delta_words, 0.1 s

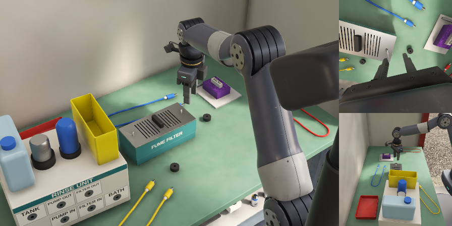R 61 897 1126, 0 100 0, 39 0 92, 42. Base. Camera 1037, 0 65 76, 100 0 0

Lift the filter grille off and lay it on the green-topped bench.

R left 35 up 3 near 23 tipnear 1 cw 9
